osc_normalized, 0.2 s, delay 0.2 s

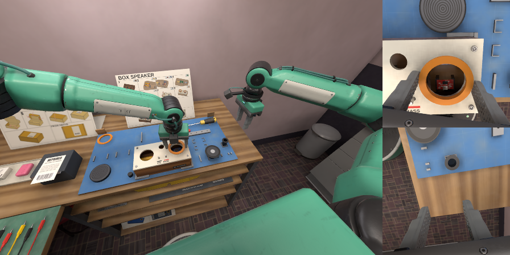R 477 -377 181, 0 -1 -100, 100 -6 0, 46. L 504 -82 104, 9 -3 -100, -27 -96 1, 75. Base. Camera 133 -28 573, 68 -23 -70, -32 -95 0

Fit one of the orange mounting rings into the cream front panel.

[0.000, 0.000, 0.000, 0.000, 0.000, 0.000, 0.16, 0.001, -0.002, -0.011, 0.000, 0.000, 0.000, -0.18, 0.000, 0.000, 0.000]
